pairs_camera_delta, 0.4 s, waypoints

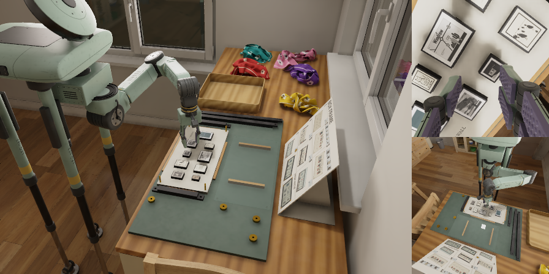R -63 13 1385, 1 81 58, -95 20 -25, 43. Base. Camera 922, -2 -81 -59

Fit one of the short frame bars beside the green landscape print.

position x=+40 y=-67 z=+91 rotation rx=+0.2 ry=-21.6 rz=-16.0 grip=-6 | base forward=+0 left=+0 turn_left=+0.0
